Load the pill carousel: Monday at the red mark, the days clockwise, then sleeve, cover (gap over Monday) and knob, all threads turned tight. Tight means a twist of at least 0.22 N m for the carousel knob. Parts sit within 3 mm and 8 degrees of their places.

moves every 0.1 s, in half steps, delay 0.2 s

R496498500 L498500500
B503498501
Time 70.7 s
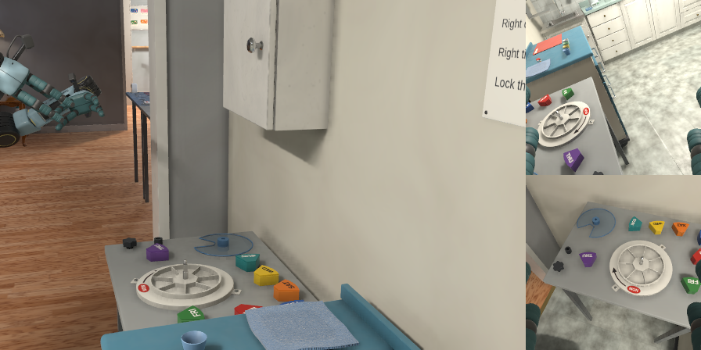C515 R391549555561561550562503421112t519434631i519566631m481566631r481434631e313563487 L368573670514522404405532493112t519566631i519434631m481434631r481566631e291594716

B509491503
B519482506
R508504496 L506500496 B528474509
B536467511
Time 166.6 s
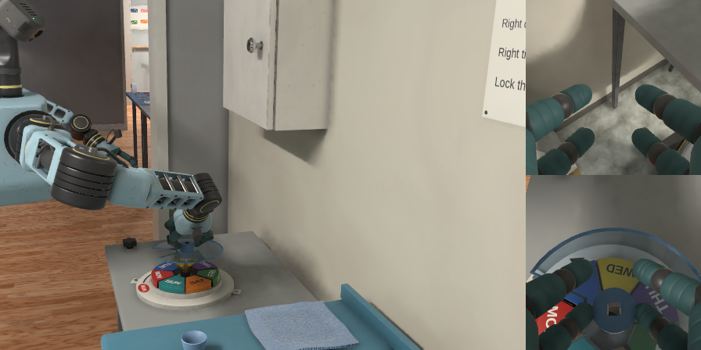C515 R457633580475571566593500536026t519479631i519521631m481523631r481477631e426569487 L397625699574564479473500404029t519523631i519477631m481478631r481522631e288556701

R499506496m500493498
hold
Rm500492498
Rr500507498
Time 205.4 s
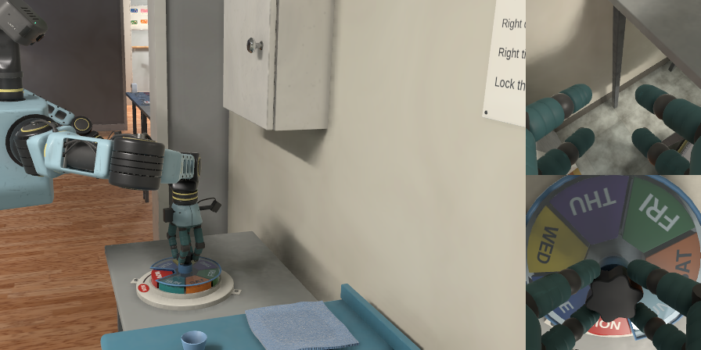C515 R457641578500600500531500405017t519484630i519517630m481519630r481482630e445567505 L397626699574564479473500404029t519523631i519477631m481478631r481522631e289556701

R496498499500658500500e500498500
R496498499500658500500
R496498499500658500500
R496498499498658500500
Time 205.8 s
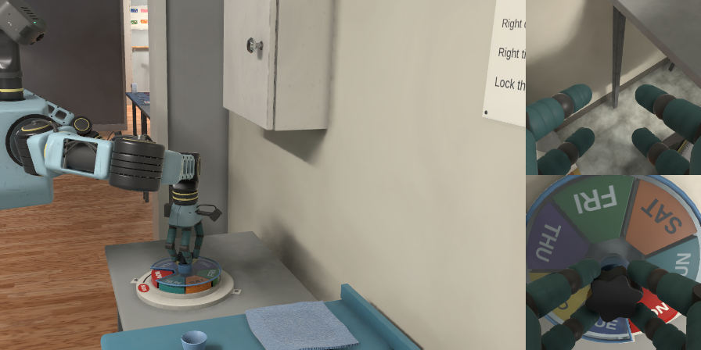C515 R457641578500600500441500419017t519484630i519517630m481519630r481482630e445567505 L397626699574564479473500404029t519523631i519477631m481478631r481522631e289557701

R496498499498656500500
R496498499500656500500e500498500
R496498499500656500500
R496498499500658500500
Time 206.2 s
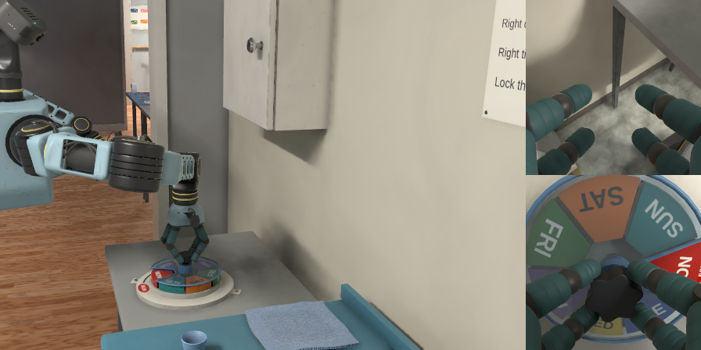C515 R457641578500600500402500480017t519484630i519517630m481519630r481482630e445568505 L397626699574564479473500404029t519523631i519477631m481478631r481522631e289557701

R496500499500658500500
R498498502500658500500
R498498502500654500500e501498504
R498498500500638500500
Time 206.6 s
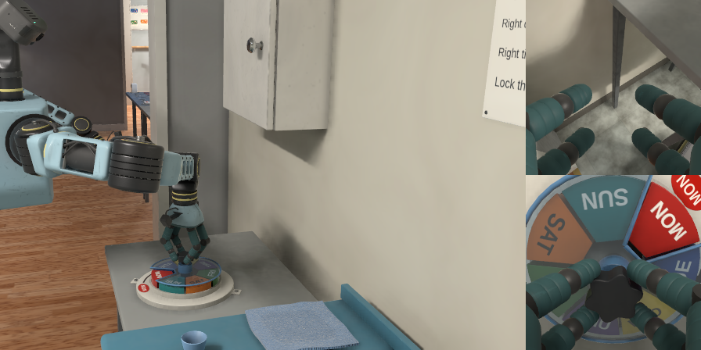C515 R457641578500600500420500559017t519484630i519517630m481519630r481481630e444568505 L397626699574564479473500404029t519523631i519477631m481478631r481522631e289556701

R498498500500616500500
R498498500500578500500
R498498500500544502500
hold
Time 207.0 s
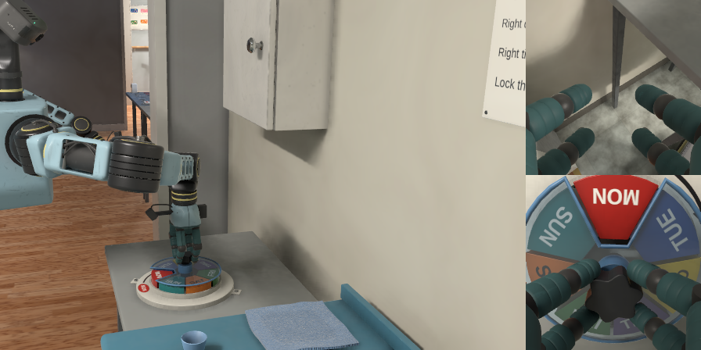C515 R457641578500600500473500596017t519484630i519517630m481519630r481481630e445568505 L397626699574564479473500404029t519523631i519477631m481478631r481522631e289557701

hold
hold
hold
Rt499507497i500488495m500487495r500513495
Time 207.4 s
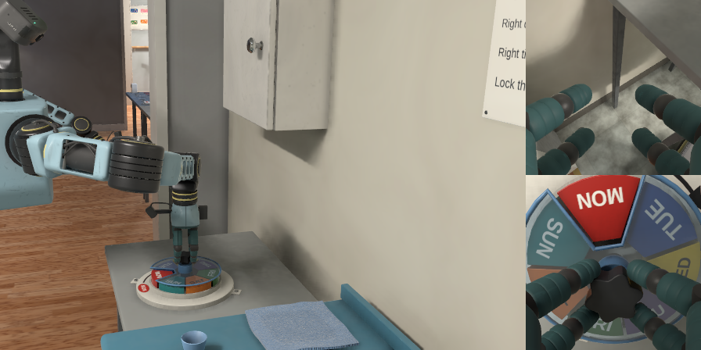C515 R457641578499600500481500598017t519483630i519517630m481519630r481481630e445568505 L397626699574564479473500404029t519523631i519477631m481478631r481522631e289557701

Rt499503499i500493498m500492497r500508497
Rt499495501i500503500m500501500r500499500
Rt499490501i500509501m500508501r500492501
Rt500490501i500510501m500509501r500492501
Ri500509501m500508501r500492501
Ri500504500m500504500r500496500
Ri500501500m500501500r500499500
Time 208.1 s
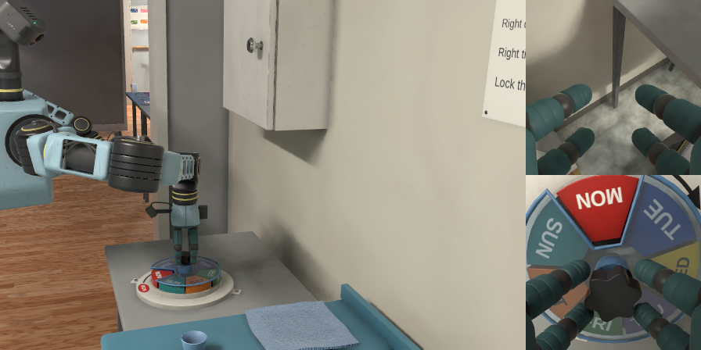C515 R457641578499600500481500598036t519473631i519525631m481526631r481474631e445568505 L397626699574564479473500404029t519523631i519477631m481478631r481522631e289557701

R498500498500494500500t500501500
R498500500500472500500t500501500
R498500500500442500500
R498500500500404498500
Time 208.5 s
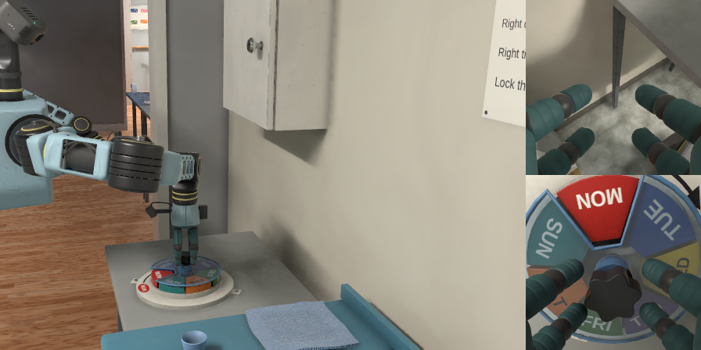C515 R457641578499600500477500597039t519473631i519528631m481528631r481472631e445568505 L397626699574564479473500404029t519523631i519477631m481478631r481522631e289557701

R498500498500374498500e500494500
R498500498500356500500
R500498498500348500500
R500498500500344500500
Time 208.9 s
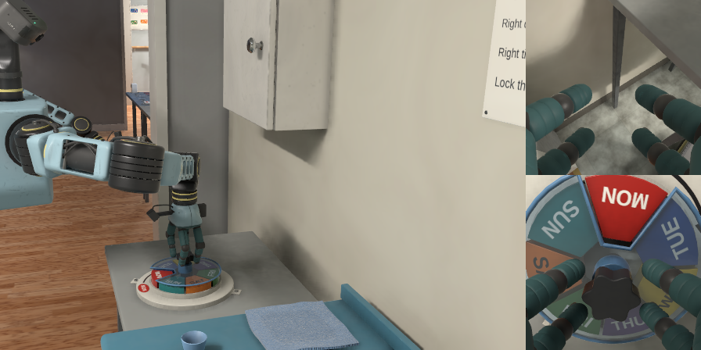C515 R457641578500600500435500576039t519473631i519528631m481528631r481472631e445567505 L397626699574564479473500404029t519523631i519477631m481478631r481522631e289556701

R500498500502344500500
R498500498502344500500e500496500 Le502502500
R498500498502344500500
R498500498500342500500
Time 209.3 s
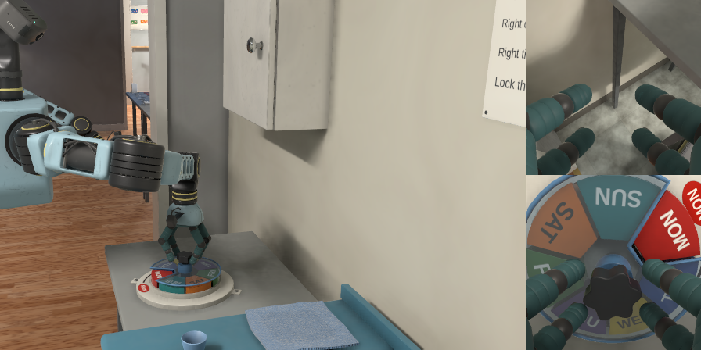C515 R457641578499600500400499493039t519473631i519528631m481528631r481472631e445567505 L397627699574564479473500404029t519523631i519477631m481478631r481522631e289556701

R498498500500342500500
R498498500500342500500
R498498498502342500500e500498502
R498500498502344500500
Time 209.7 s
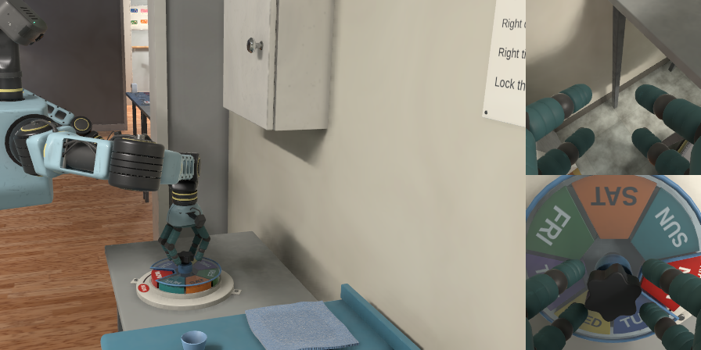C515 R457641578499600500439499421039t519473631i519528631m481528631r481472631e445567505 L397626699574564479473500404029t519523631i519477631m481478631r481522631e289556701

R498500498502344500500
R498500498502344500500
R498500498500342500500e501494504
R498498498500342500500
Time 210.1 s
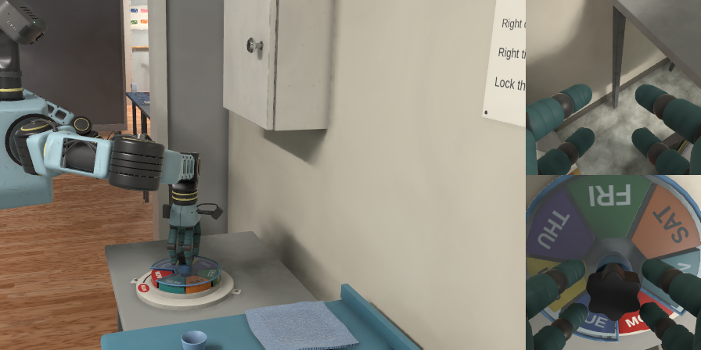C515 R457641578499600500507500400039t519473631i519528631m481528631r481472631e445567505 L397626699574564479473500404029t519523631i519477631m481478631r481522631e289556701

R498498500502342500500
R498498500502344500500
R500500498502344500500
R500500498502344500500e500496500
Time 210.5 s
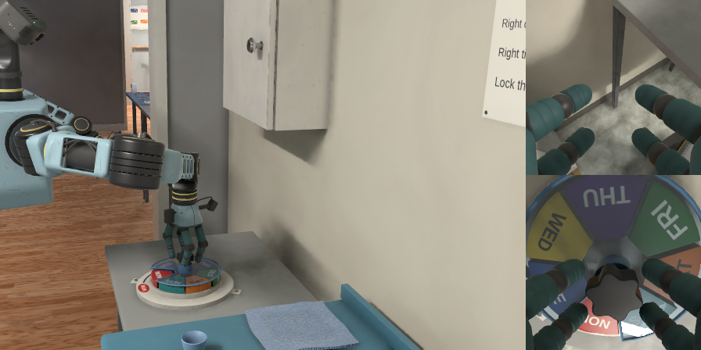C515 R457641578499600500585500448039t519473631i519528631m481528631r481472631e445567505 L397626699574564479473499404029t519523631i519477631m481478631r481522631e289556701

R500500498500342500500
R498498500500342500500
R498500500500346500500
R498498500500362500500
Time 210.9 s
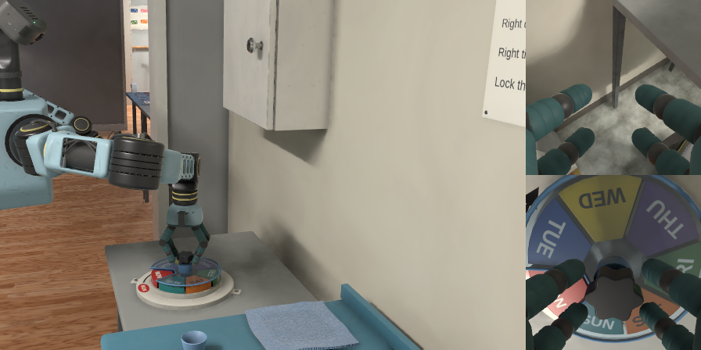C515 R457641578499600500598501518039t519473631i519528631m481528631r481472631e445566505 L397626699574564479473500404029t519523631i519477631m481478631r481522631e289556701

R498500498502384500500
R498500498502422500500e500494502
hold
R498498498500482500500
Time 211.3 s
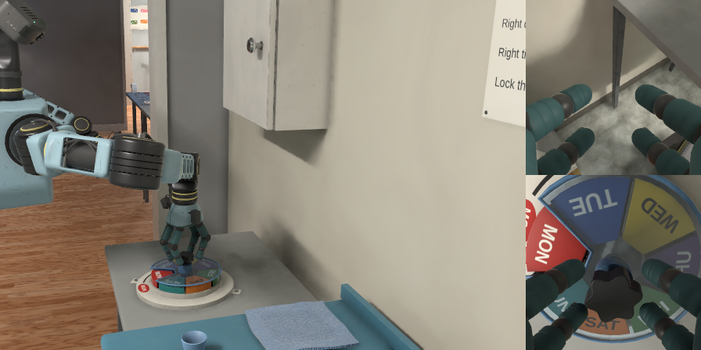C515 R457641578500600500558500581039t519473631i519528631m481528631r481472631e445567505 L397626699574564479473500404029t519523631i519477631m481478631r481522631e289556701

hold
hold
hold
Rt500506500i500494500m500494500r500506500
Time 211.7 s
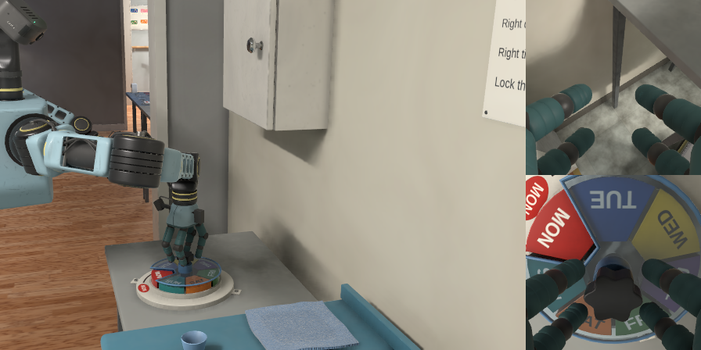C515 R457641578499600500551500586039t519473631i519528631m481528631r481472631e445566505 L397626699574564479473500404029t519523631i519477631m481478631r481522631e289556701

Rt500512500i500488500m500488500r500512500
R500500500500502500500t500511500i500488500m500488500r500512500
Rt500504499i500494499m500494499r500506499
Rt500509496i500486494m500484493r500516493
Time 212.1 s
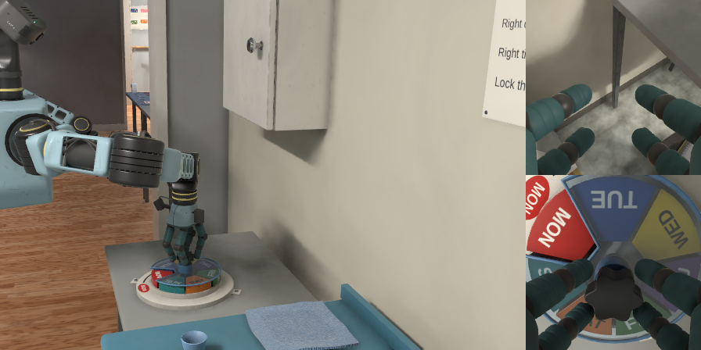C515 R457641578499600500552500586020t519482631i519519631m481520632r481480631e445566505 L397626699574564479473500404029t519523631i519477631m481478631r481522631e289556701

R498500498t500513494i500480491m500478490r500522490
R498500498500502500500i500482492
R498498498500506500500t499512495i500481492m500479491r500522490
R498498498500530500500t499513495i500479491m500478490r500523489
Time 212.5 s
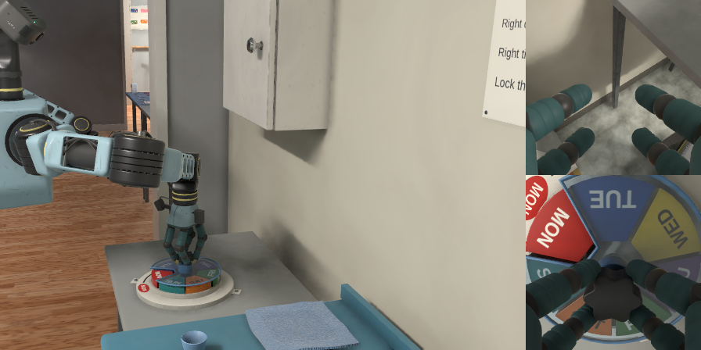C515 R457641578499600500552500585016t519484630i519516630m481518630r481482630e445566506 L397626699574564479473500404029t519523631i519477631m481478631r481522631e289556701

R498498498500558500500i500479490m500477489r500524489
R498498498500596500500
R498498498500624500500
R498498498500642500500t500514494i500477489m500475488r500525488
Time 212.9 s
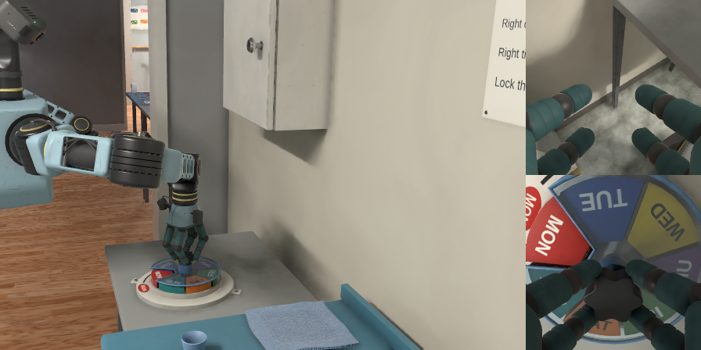C515 R457641578499600500572501570015t519485630i519516630m481518630r481483630e445566505 L397626699574564479473500404029t519523631i519477631m481478631r481522631e289556701

R498498498498650500500t500516492i500474486m500472485r500528485e501498504
R498498498498654500500t499518491i500471484m500469483r500531482
R498498498498656500500t499519491i500469482m500468482r500533481
R496496497500656498500
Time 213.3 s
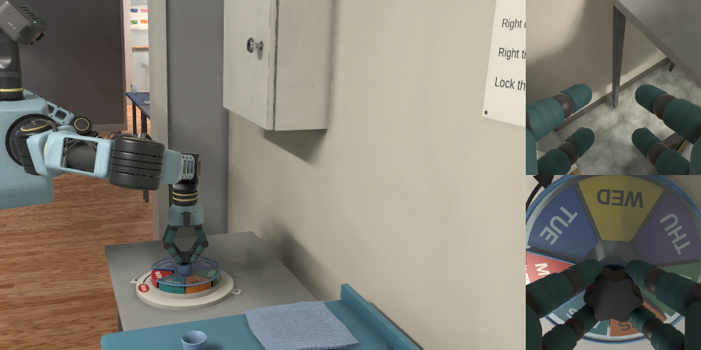C515 R457641578499600500600501500014t519485629i519516630m481517630r481483630e445566505 L397627699574564479473499404029t519523631i519477631m481478631r481522631e289556701

R496498497500656498500
R496498497500656498500e500500500
R496498497500656500500
R496498499500656500500
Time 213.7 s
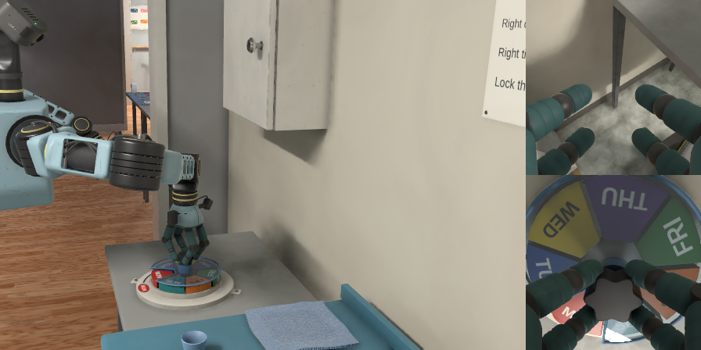C515 R457641578500600500567500426014t519485629i519516630m481517630r481483630e445567505 L397626699574564479473500404029t519523631i519477631m481478631r481522631e288556700

R496498499500656500500
R496498499500656500500e501498504
R496498499500656500500
R496498499500656500500
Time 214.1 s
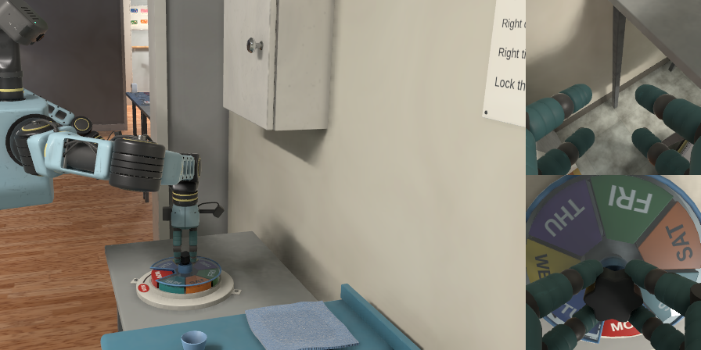C515 R457642578500600500491500400014t519485629i519516630m481517630r481483630e445567505 L397626699574564479473500404029t519523631i519477631m481478631r481522631e289556701

R496496499500656500500
R496498499500656500500
R496498499500656500500e501498506
R496498499498658500500
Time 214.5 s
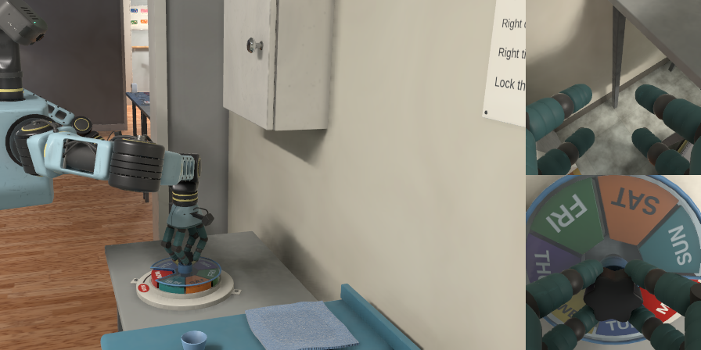C515 R457642578500600500414500449014t519485629i519516630m481517630r481483630e445568505 L397626699574564479473500404029t519523631i519477631m481478631r481522631e289556701

R496498501498654500500
R496496501500638500500
R498496502500618500500
R498496500500594500500
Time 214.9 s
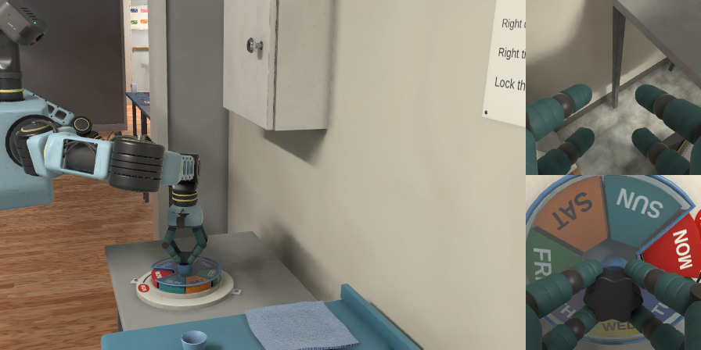C515 R457642578500600500403500524014t519485629i519515629m481517630r481483630e445568505 L397626699574564479473500404029t519523631i519477631m481478631r481522631e289556701

R498498500500578500500
R498498500500566500500
R498496500500560500500e500494500
R498496500500558500500
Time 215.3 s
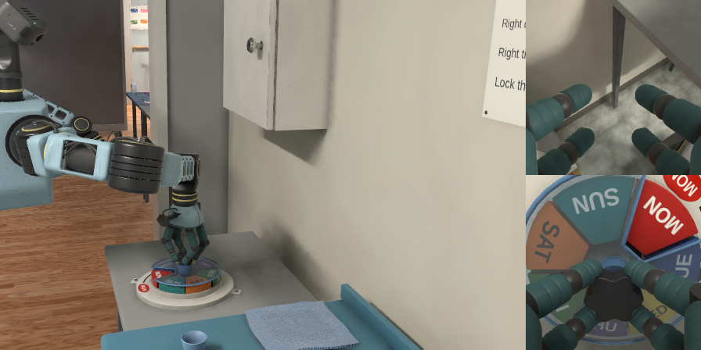C515 R457642578500600500421500561014t519485629i519515629m481517630r481484630e445568505 L397626699574564479473500404029t519523631i519477631m481478631r481522631e289556701

R498496502500556500500
R498498502500542500500
hold
hold
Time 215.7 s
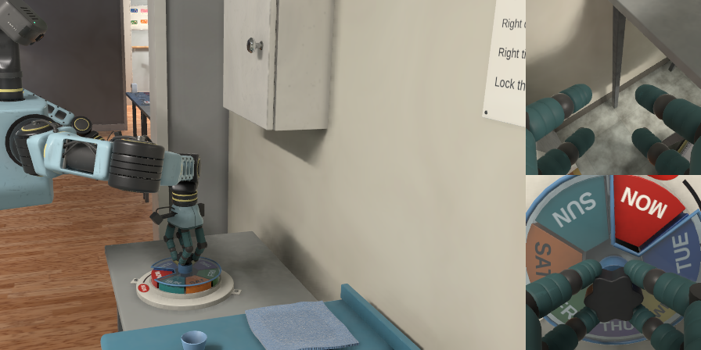C515 R457642578500600500438500578014t519485629i519515629m481517630r481484630e445568505 L397626699574564479473500404029t519523631i519477631m481478631r481522631e289556701

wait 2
R498496500500506500500
Rt499515493i500477488m500475487r500525487
Rt500505498i500492497m500491497r500509497
Rt500499500i500501500m500501500r500499500
Rt500497500i500503500m500503500r500497500
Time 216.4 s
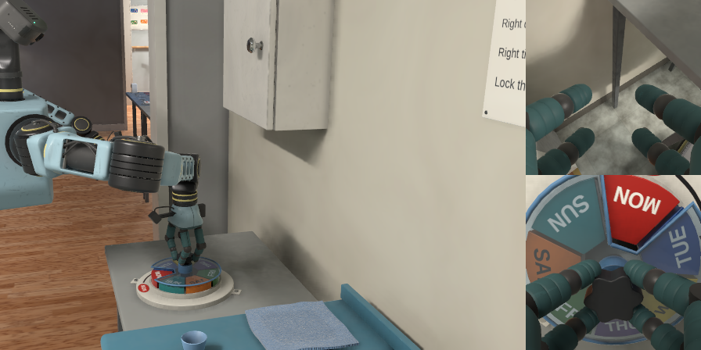C515 R457642578500600500440500580016t519483630i519515630m481518630r481483630e445568505 L397626699574564479473500404029t519523631i519477631m481478631r481522631e289556701

R498498500t500496500i500505500m500504500r500495500
Rt500489500i500513500m500511500r500488500
Rt500488501i500515501m500509500r500486500
Rt500493501i500511501
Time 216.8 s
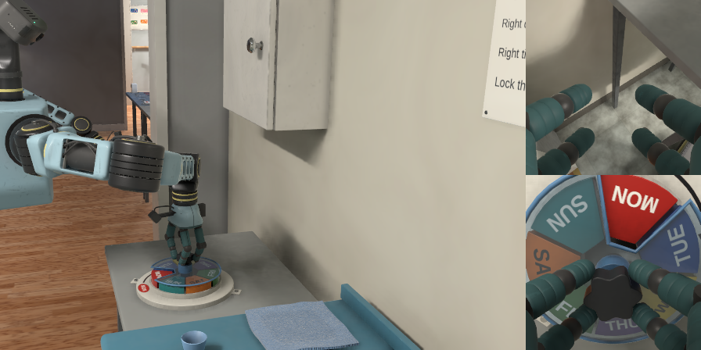C515 R457641578500600500441500581028t519477630i519521630m481523630r481477630e445568505 L397626699574564479473500404029t519523631i519477631m481478631r481522631e289556701

Ri500504501r500497501
R498496498t500494501i500506501m500507501r500494501
R498476498t500485500i500514500m500516500r500486500
R499452496502500500500m500515500r500487500
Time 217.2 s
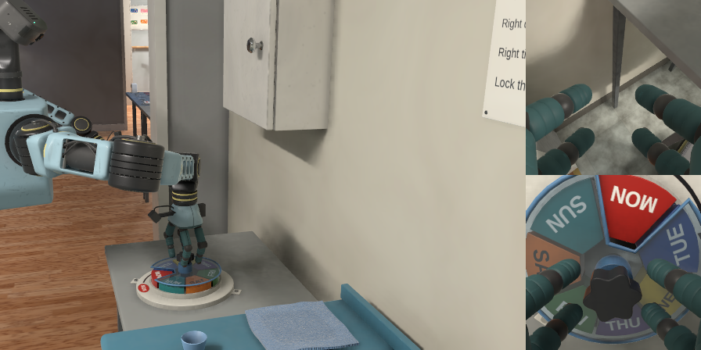C515 R457641578499600500442500581051t519466631i519534631m481532631r481466631e445568505 L397626699574564479473500404029t519523631i519477631m481478631r481522631e289556701

R507424479510500503500
R517408454521502509500
R532416416538502516500i500502500m500502500
R545434381551502521500
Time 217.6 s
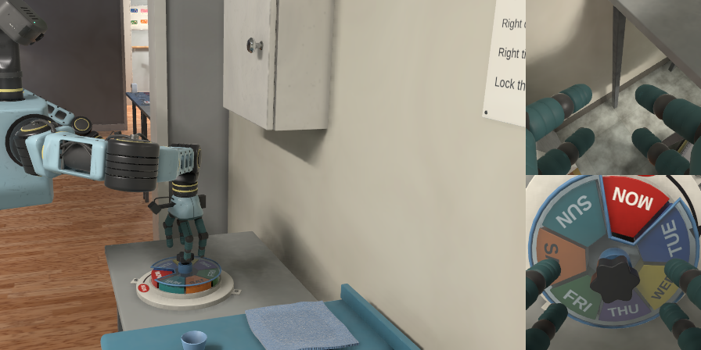C515 R458632576498600504442496581073t519455631i519544631m481545631r481455631e441567500 L397627699574564479473499404029t519523631i519477631m481478631r481522631e289556701

R555454358561500525500e361552399
R560468347565500525500e379554428
R560474347563500523500
R557478355559498523500
